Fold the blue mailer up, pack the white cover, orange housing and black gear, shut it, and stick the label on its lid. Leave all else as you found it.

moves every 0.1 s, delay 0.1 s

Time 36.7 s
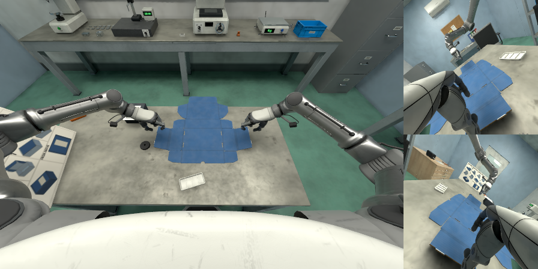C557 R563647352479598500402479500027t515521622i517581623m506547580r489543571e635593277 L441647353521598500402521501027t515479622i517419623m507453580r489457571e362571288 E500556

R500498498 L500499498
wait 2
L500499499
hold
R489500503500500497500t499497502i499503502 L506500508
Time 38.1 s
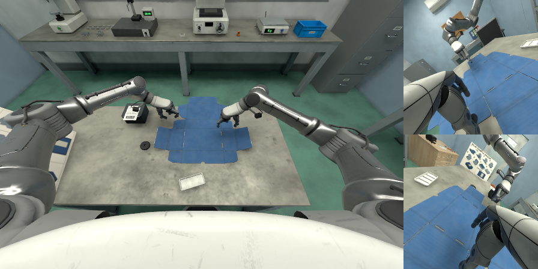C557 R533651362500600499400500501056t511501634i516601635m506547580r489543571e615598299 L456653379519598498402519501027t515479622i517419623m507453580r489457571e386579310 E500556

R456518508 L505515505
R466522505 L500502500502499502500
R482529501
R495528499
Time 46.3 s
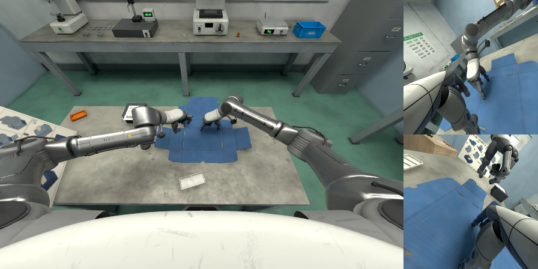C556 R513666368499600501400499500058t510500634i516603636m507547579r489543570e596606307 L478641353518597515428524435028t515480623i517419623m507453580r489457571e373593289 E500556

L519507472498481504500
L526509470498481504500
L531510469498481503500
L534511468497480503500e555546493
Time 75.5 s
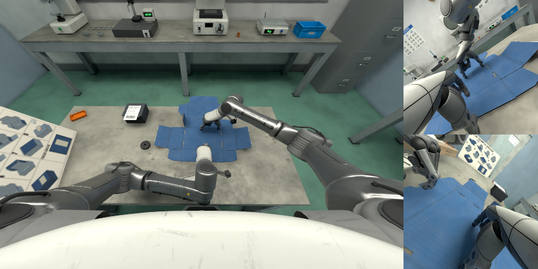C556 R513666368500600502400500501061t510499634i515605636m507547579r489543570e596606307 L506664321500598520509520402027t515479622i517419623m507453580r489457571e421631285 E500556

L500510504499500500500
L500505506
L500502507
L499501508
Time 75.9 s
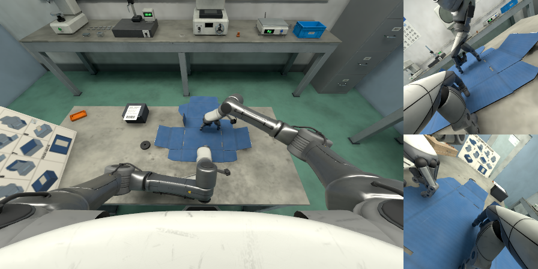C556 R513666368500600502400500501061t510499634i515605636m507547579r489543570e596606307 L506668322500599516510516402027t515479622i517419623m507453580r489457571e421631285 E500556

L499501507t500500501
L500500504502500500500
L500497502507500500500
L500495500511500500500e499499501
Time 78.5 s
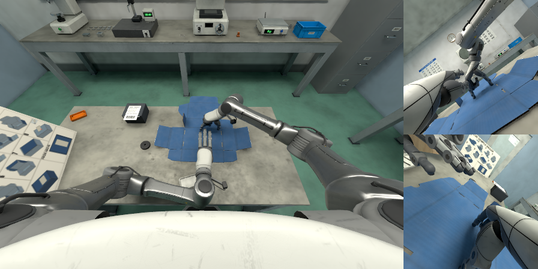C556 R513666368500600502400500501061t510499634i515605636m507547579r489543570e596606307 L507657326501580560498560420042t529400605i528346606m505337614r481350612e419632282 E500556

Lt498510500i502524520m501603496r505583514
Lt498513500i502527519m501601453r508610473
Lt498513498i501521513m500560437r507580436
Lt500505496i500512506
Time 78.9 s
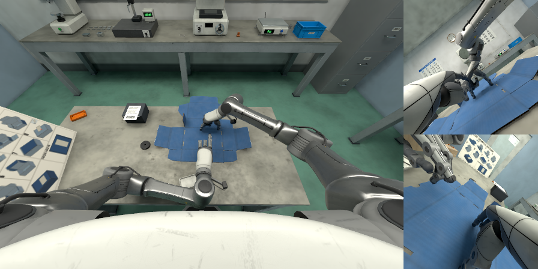C556 R513666368500600502400500501061t510499634i515605636m507547579r489543570e596606307 L507657326501580560498560420000t529403604i531363621m507423630r484405631e419632282 E500556

Lt499505500i500506503
Lr500499494
L501501497499501500500t499503502r500499498
L502503481493503501500i500501500m500500497
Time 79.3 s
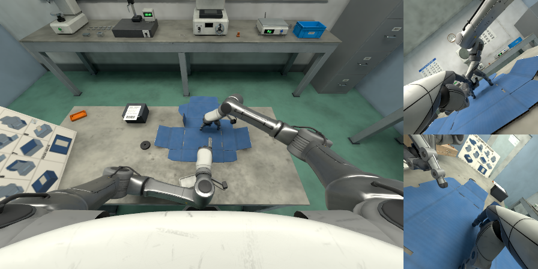C556 R513666368500600502400500501061t510499634i515605636m507547579r489543570e596606307 L507657326501580560498560420000t528413601i531380631m506458575r489460564e419632282 E500556

L503506464488506503500e498507487
L504507455485507504500e500508485
L505508456484506504500m501500497e502508484
L504509462484505503500e503507484
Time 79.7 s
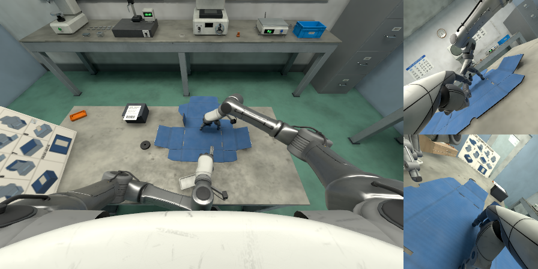C556 R513666369500600502400500501061t510499634i515605636m507547579r489543570e596606307 L508659312502588547490547412000t527414602i531381631m505457574r489459563e419634277 E500556

L503510470484504502500e501506487
L501512479483502502500e500505489
L500514487483501501500m500500497e499504492
L500515495489500500500
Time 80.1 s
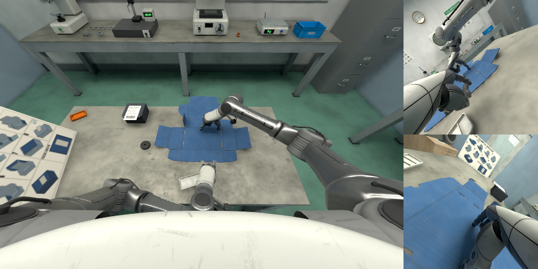C556 R513666369500600502400500501061t510499634i515605636m507547579r489543570e596606307 L510664298501597525484525404000t527414602i531381631m506457573r489459563e419637271 E500556

L500515500
L500511503
L499506504m500500497
L500502506
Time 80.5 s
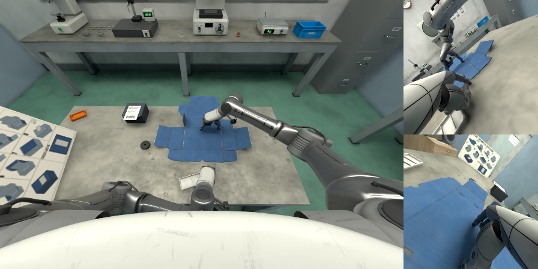C556 R513666369500600502400500501061t510499634i515605636m507547579r489543570e596606307 L510670296501599515484515403000t527414602i531381631m506457572r489459563e419638269 E500556

L500501507
L500500505
L500499503
L500498502501500500500
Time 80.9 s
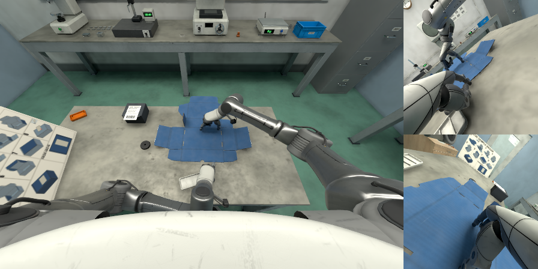C556 R513666369500600502400500501061t510499634i515605636m507547579r489543570e596606307 L510670298501599516484515403000t527414602i531381631m505457571r489459563e418637270 E500556

L500497502502500500500
L500498502505500500500
L500498502508500500500e500498504
L500497503510500500500
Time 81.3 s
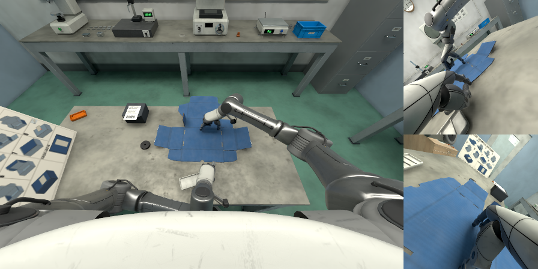C556 R513666369500600501400500501061t510499634i515605636m507547579r489543570e596606307 L510669299501598519484519403000t527414602i531381631m505457571r489459563e418637271 E500556

L500496505511500500500
L501496507512500500500
L501496509512500500500
L500498506508500500500
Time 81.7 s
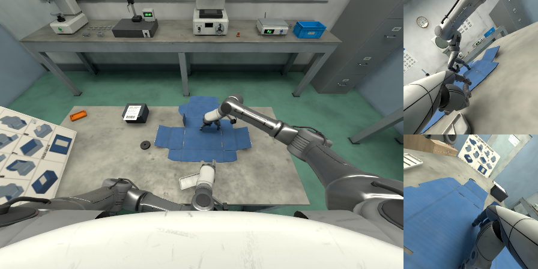C556 R513666369500600502400500501061t510499634i515605636m507547579r489543570e596606307 L510667302501594535484535408000t527414602i531381631m505457571r489459563e419637272 E500556

hold
hold
hold
L492498495495498499500
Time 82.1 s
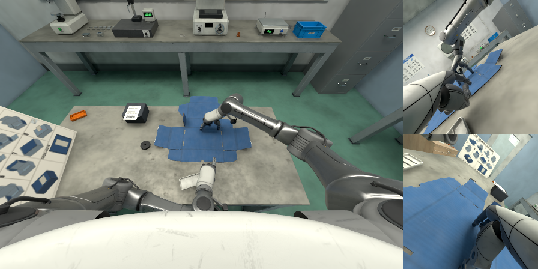C556 R513666369500600502400500501061t510499634i515605636m507547579r489543570e596606307 L510667304501591542484542411000t527414602i531381631m505457571r489459563e419637273 E500556

L485497488490496498500e489501491
L485497486488496498500e490501490
L489499489488497499500e493501491
L494503491487498501500e497502493
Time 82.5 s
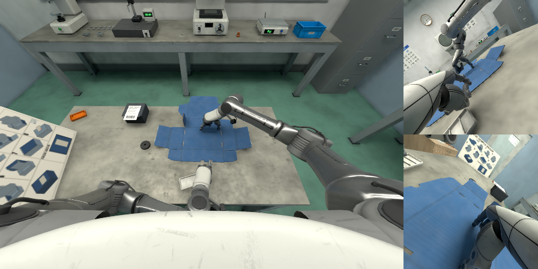C556 R513666369500600502400500501061t510499634i515605636m507547579r489543570e596606307 L505666299502595531488531406000t527414602i531381631m505457571r489459563e415637269 E500556

L498505493488499501500
L500508497493500500500
L500510501497500500500
L500508503
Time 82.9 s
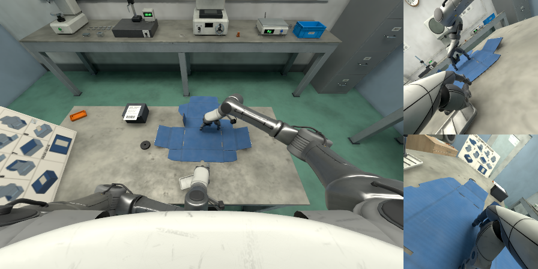C556 R512666369500600501400500501061t510499634i515605636m507547579r489543570e596606307 L503668296501599516490516402000t527414602i531381631m505457571r489459563e414637267 E500556

L500504505
L501501507
L501501507
L500500506
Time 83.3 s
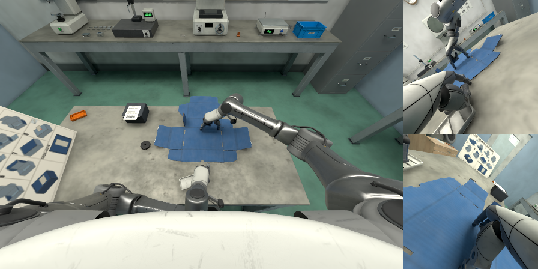C556 R513666369500600502400500501061t510499634i515605636m507547579r489543570e596606307 L503670298501599515490515402000t527414602i531381631m505457571r489459563e414637267 E500556

L500500504
L500500503
hold
hold
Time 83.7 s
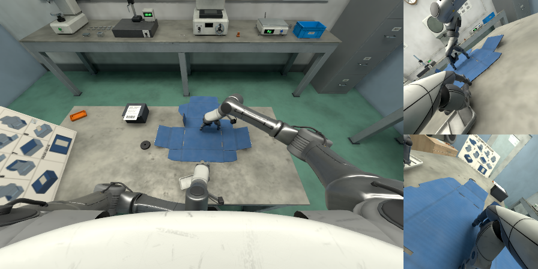C556 R513666369500600502400500501061t510499634i515605636m507547579r489543570e596606307 L504670299501599516490516402000t527414602i531383632m505457571r489459563e414637268 E500556

hold
L500504502505500500500i500497499e499499502
L500506503509500500500e499499502
L500507504511500500500i500496498e499500500
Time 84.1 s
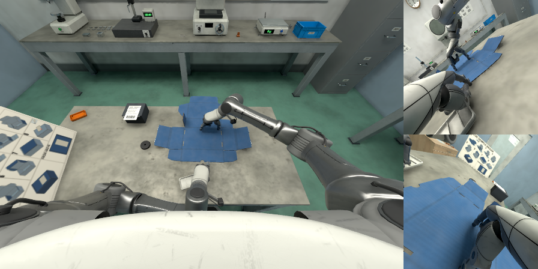C556 R513666369500600502400500501061t510499634i515605636m507547579r489543570e596606307 L504671300501598521490521403000t527414602i531385632m505457571r489459563e413637268 E500556

L500507504511500500500i500494498e500500499
L499505504510499500500i500492497e500500499
L499503504509499500500
hold
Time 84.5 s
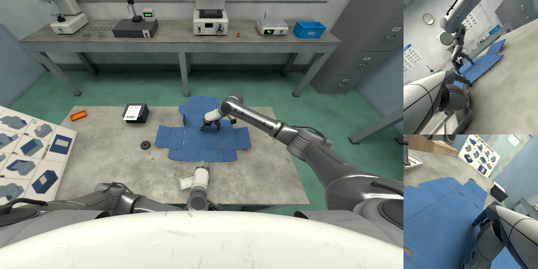C556 R513666369500600502400500501061t510499634i515605636m507547579r489543570e596606307 L504673301501593536490536407000t527414602i531388633m505457571r489459563e413637268 E500556

Li499490496
Li499489496
Li499488495
L500500503501499500500i499487495
L499499504504499500500i499486495
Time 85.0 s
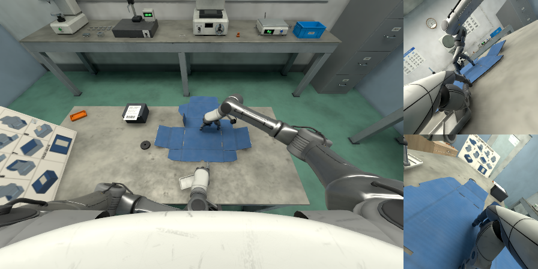C556 R513666369500600502400500501061t510499634i514605636m507547579r489543570e596606307 L504673301501592539489539408000t527414602i531388632m505457571r489459563e413637268 E500556

L499499505507499499500i499486495
L499498506510499499500i499485495
L500497508511499500500i499484494
L500497510510499500500i499483494
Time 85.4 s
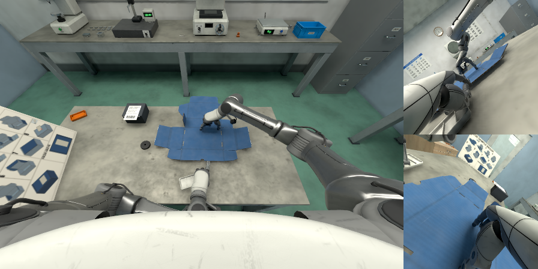C556 R513666369500600502400500501061t510499634i514605636m507547579r489543570e595606308 L504672302502587550489549414000t527414602i530387632m505457571r489459563e413637268 E500556

L500496512509499499500e503498508
L500496514508499499500i501482493
L500496513507499500500i501483492
Li502488494
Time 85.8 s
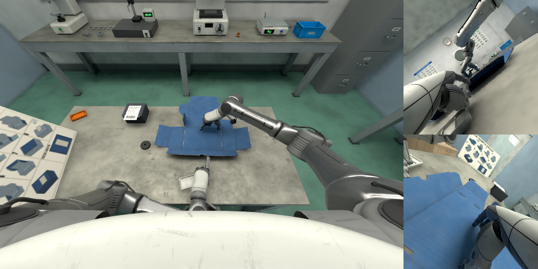C556 R513666369500600502400500501061t510498634i514605636m507547579r489543570e596606307 L504670307502579561490561421000t527414602i530377629m505457571r489459563e414636270 E500556

Li502489495
hold
Li502493496
Li502497498
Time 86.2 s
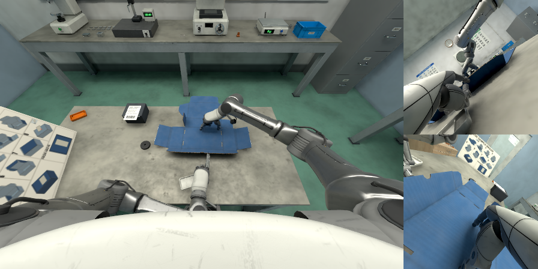C556 R513666369500600502400500501062t510498634i514605636m507547579r489543570e596606307 L503670308502578563490562422000t527414602i530371627m505457571r489459563e415636270 E500556

L501497505i502498499
L500495512500501499500i502499499
L500493519i502499499
L500492523499500500500i502499499e497493516
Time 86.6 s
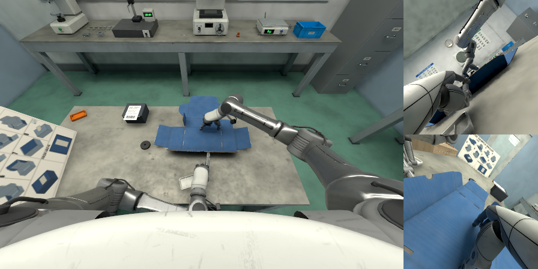C556 R513666369500600502400500501061t510498634i514605636m507547579r489543570e596606307 L503668311503578563490563423000t527414602i532375629m505457571r489459563e414636272 E500556

L500492523497500500500i501497498e498492516
L501492523494500500500i500498499e498492515
L501493524492500501500i500500499
L501495523490500501500i499502500
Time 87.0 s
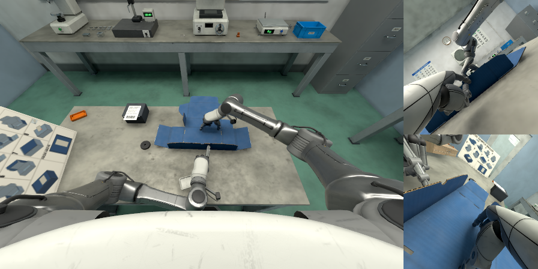C556 R513666369500600502400500501062t510498634i514605636m507547579r489543570e596606307 L504665320503581558490558419000t527414602i533376629m505457571r489459563e413633278 E500556

L501497522488500501500i499502501
L501499520488500500500i499503502
L501502517488500500500i499501501e500493512
L500504515489500501500i499502501e501494512
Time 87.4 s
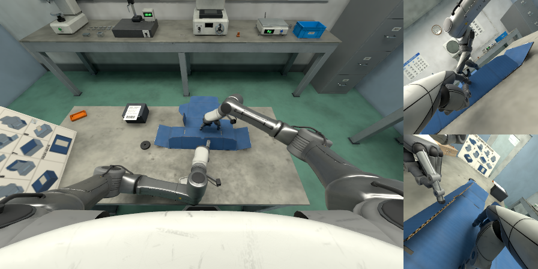C556 R513666369500600502400500501062t510498634i514605636m507547579r489543570e596606307 L504665328502590544489544411000t527414602i532379630m505457571r489459563e412630282 E500556

L500504512492500501500e501496508
L499503507495499500500e501498504
L499505505
hold
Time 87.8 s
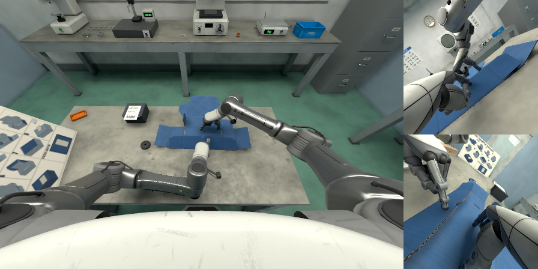C556 R513666369500600502400500501062t510498634i514605636m507547579r489543570e596606308 L505664331503593537489537408000t527414602i531383632m505457571r489459563e413628286 E500556

hold
Li500497499
hold
Li500496499
hold
Li500496498
Li500495498
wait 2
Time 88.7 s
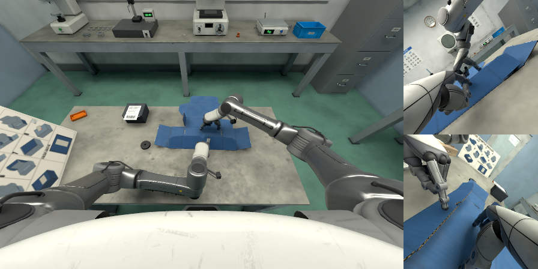C556 R513666369500600502400500501062t510498634i514605636m507547579r489543570e596606308 L505665331503592538489538408000t527414602i531383631m505457571r489459563e412628286 E500556

Li500495498
hold
Li500494498
Li500494498
hold
hold
Li500493497
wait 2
L499510507503499501500
L499515509508499501500i500493497
L499513508505499501500
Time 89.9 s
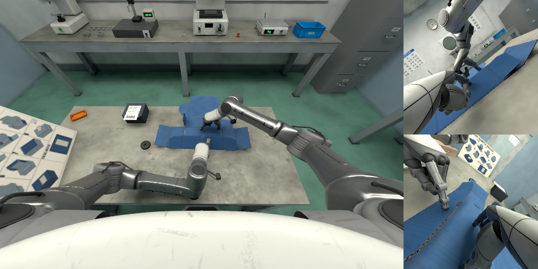C556 R513666369500600502400500501062t510498634i514605636m507547579r489543570e596606308 L505666331503590543489543411000t527414602i531383631m505457571r489459563e412628286 E500556

L499509506
Li500494498
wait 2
Li500495499
hold
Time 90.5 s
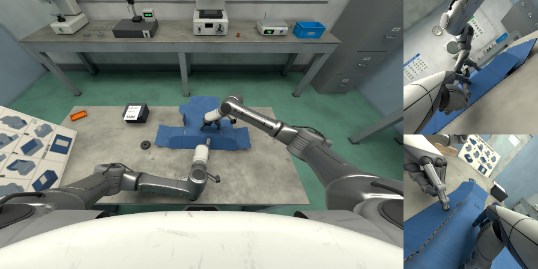C556 R513666369500600502400500501062t510498634i513605636m507547579r489543570e596606308 L505667332503588548489548413000t527414602i531380630m505457571r489459563e413629285 E500556

hold
Li501495498
Li501496498
hold
Li501497498
Li501496498
Li501497499
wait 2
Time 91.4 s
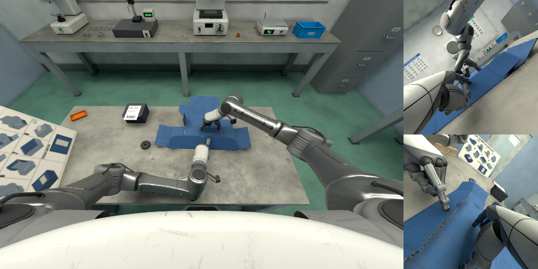C556 R513666369500600502400500501062t510498634i513605636m507547579r489543570e596606308 L505667332503588548489548413000t527414602i531380631m505457571r489459563e413629285 E500556

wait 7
Li500497498
hold
Li500498499
Li500499500
hold
hold
Li500499500
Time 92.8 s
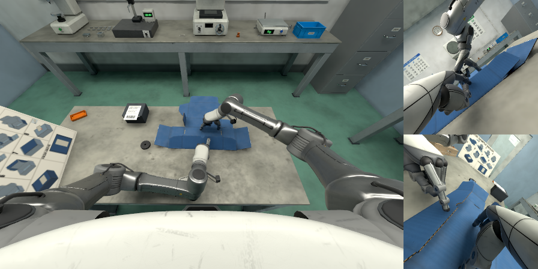C556 R513666369500600502400500501062t510498634i513605636m507547579r489543570e596606308 L505667332503588548489548413000t527414602i531380631m505457571r489459563e413629285 E500556

Li501500500
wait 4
L500504504i500501500
L499497497493499501500
L499488489490499501500
L499482482487500502500i499501501e501500501
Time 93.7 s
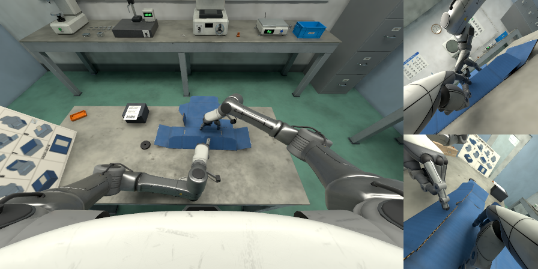C556 R513666369500600502400500501062t510498634i514605636m507547579r489543570e596606307 L504665330503590544490544411000t527414602i532380630m505457571r489459563e412629284 E500556

L499480478485500502500e503500501
L499480475485500501500i499502501e505502499
L498480474486501501500e505503498
L490476480490506503500e492495504
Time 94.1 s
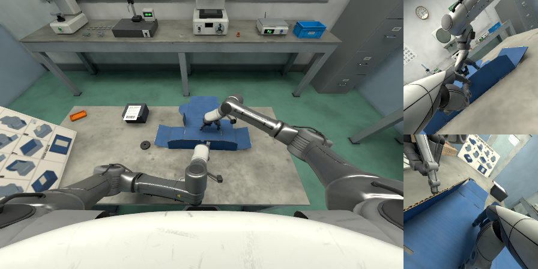C556 R513666369500600502400500501062t510498634i514605636m507547579r489543570e596606307 L504657320502597526488526404000t527414602i531382631m505457571r489459563e413629283 E500556

L482472489493513504500i500499500e476483511
L480472496495517504500e469475517
L482474502496517503500e468471519
L486480512496517503500
